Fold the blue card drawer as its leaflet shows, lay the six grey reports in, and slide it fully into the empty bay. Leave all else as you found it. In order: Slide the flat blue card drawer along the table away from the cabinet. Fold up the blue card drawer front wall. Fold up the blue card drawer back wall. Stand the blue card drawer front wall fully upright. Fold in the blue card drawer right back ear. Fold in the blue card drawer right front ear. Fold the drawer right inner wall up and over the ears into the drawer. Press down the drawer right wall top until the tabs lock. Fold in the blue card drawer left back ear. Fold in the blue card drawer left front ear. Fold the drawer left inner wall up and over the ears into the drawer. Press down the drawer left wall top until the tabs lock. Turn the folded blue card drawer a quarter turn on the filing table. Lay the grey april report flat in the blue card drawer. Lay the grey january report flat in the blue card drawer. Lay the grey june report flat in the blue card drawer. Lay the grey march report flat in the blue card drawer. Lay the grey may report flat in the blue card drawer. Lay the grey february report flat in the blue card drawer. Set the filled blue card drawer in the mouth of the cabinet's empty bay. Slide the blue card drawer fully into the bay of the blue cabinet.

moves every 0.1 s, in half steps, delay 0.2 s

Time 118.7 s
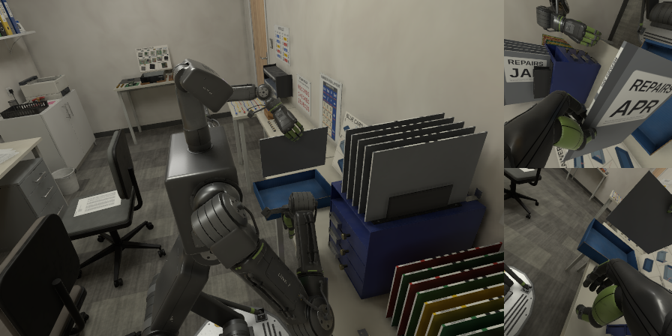C530 R518680442500600500486500599032t515523624i521570626m504571625r487571622l473573609e520665352 L534635533553581527483478596000t515461624i521446626m504446625r487446621l472448609e434586553

L495504504502500501500
hold
hold
L498496496
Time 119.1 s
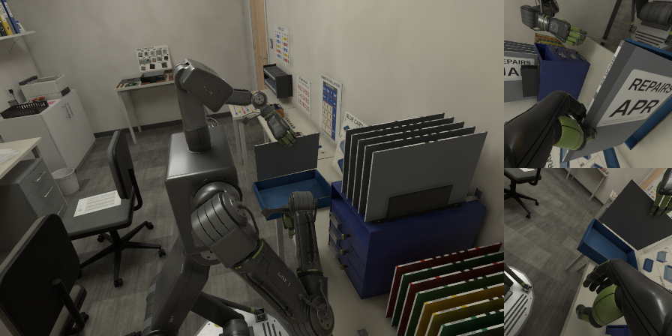C530 R518680442500600500486500599032t515523624i521570626m504571625r487571622l473573609e520665352 L529643541552580529483477596000t515461624i521446626m504446625r487446621l472448609e430582550

hold
L499496494
hold
hold
